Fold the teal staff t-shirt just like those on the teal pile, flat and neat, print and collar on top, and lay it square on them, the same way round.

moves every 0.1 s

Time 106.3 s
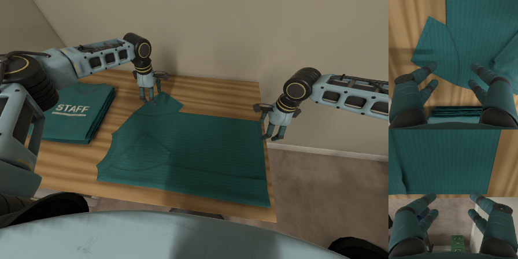C559 R566624325501600501515499599059t519462631i519538631m481537631r481462631e609544266 L450624370500600500485500401060t519538631i519462631m481462631r481538631e410552307 E508558

B512500500
R500500500 B525500500
B537500500
B543500499
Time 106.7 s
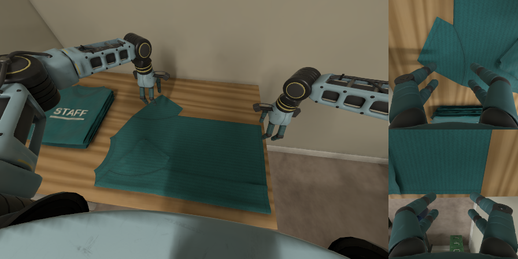C559 R566624326501600501515499599059t519462631i519538631m481537631r481462631e609544269 L450624371500600500485500401060t519538631i519462631m481462631r481538631e411553309 E508558

B544500499
B540500500
B532500500
B519500500
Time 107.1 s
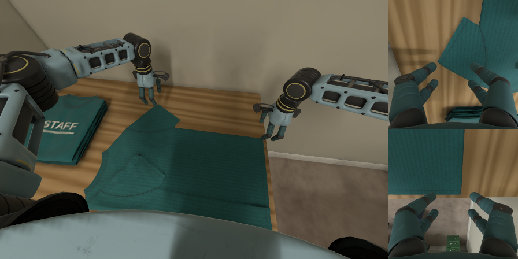C559 R566624324500600500515500599059t519462631i519538631m481537631r481462631e609543265 L450625369500600499485499401060t519538631i519462631m481462631r481538631e409552305 E508558

hold
hold
hold
hold
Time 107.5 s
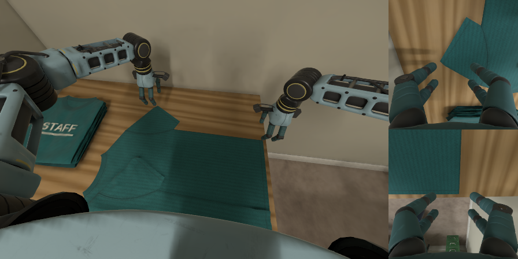C559 R566624325501600501515499599059t519462631i519538631m481537631r481462631e609544267 L450624370500600500485500401060t519538631i519462631m481462631r481538631e409552307 E508558

hold
hold
hold
hold
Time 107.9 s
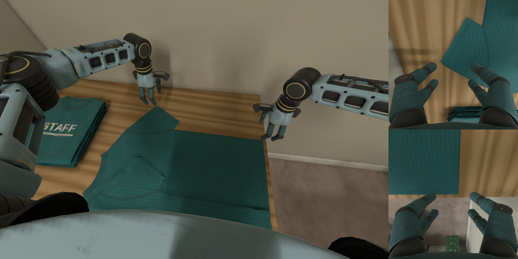C559 R566624325501600500515500599059t519462631i519538631m481537631r481462631e609544266 L450625370500600500485500401060t519538631i519462631m481462631r481538631e410552306 E508558

hold
hold
hold
hold
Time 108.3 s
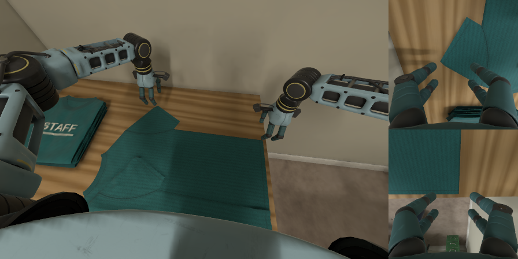C559 R566624325501600501515499599059t519462631i519538631m481537631r481462631e609544266 L450624370500600500485500401060t519538631i519462631m481462631r481538631e410552307 E508558

R500504499e499505501 L500504499e502506500
R500512498e499513501 L500511498e502513501
R500521498e499523501 L500521498e502523501
R500528499e499529501 L500528499e502529501
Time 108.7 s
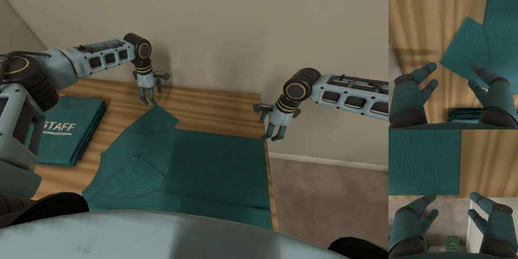C559 R566624325501600501515499599059t519462631i519538631m481537631r481462631e609543266 L450624370500600500485500401060t519538631i519462631m481462631r481538631e410552307 E508558

R500529500e499531501 L499530499e502532501
R500526500e499527501 L499526499e502528501
R499517499e500519500 L499517499
hold
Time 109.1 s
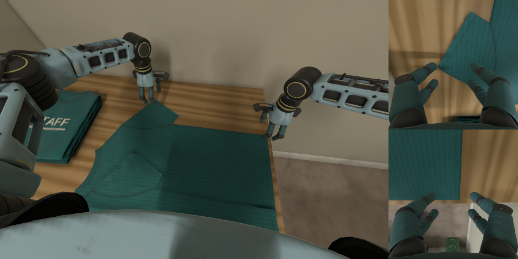C559 R566623325501600501515499599059t519462631i519538631m481537631r481462631e609543266 L450624370500600500485500401060t519538631i519462631m481462631r481538631e410552307 E508558

hold
hold
hold
R500507500t500501500i500499500m500499500r500501500 L500506502t500499500i500501500m500501500r500499500
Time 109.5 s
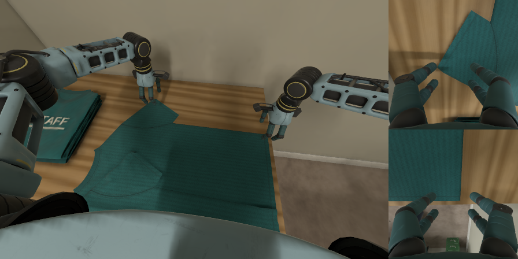C559 R566623325501600501515499599059t519462631i519538631m481537631r481462631e609543266 L450624370500600500485500401060t519538631i519462631m481462631r481538631e410552307 E508558

R500513502 L499513505t500497499i500505499m500505499r500495499
R500519502t500506499i500491499m500491499r500509499 L498518507t500498500i500502500m500502500r500498500
R500521503t500503500i500497500m500497500r500503500 L498520509t500496499i500506499m500505499r500494499
R501521502t500509500i500487499m500487499r500513499 L498520509t500499500i500501500m500501500r500499500
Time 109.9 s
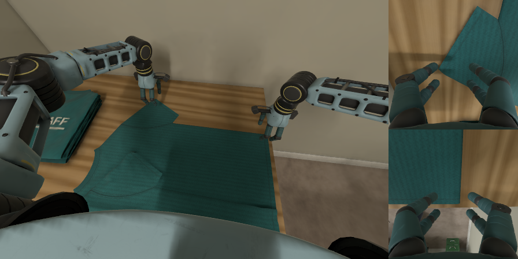C559 R566628326501600500515500599051t519466630i519533630m481533630r481467631e608545268 L450628372500600499485499401054t519536631i519465631m481465631r481535631e413554308 E508558

R500521503500500500500t500500501i500500501m500500501r500500501 L498520509t500496500i500506500m500506500r500494500
R500521502t500500501r500499500 L498520508t500500501i500500501m500501500r500500501
R500520503t500498500 L498520508t500496500i500506500m500506500r500494500
R500516501m500503500 L498516506t500499500i500498500m500499500r500502500
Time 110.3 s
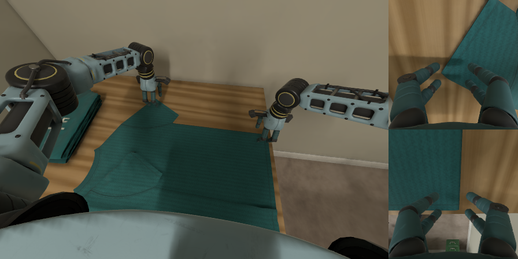C559 R566635327500600500515500599048t519467631i519532631m481532631r481468631e606548270 L449635376500600499485499401049t519533631i519469631m481468631r481531631e417558309 E508558

R500511500r500499500 L499511503t500500499
R500507499 L499506500t500501500i500497500r500503500
R500505499 L500504499m500498500
R500504499 L500504498
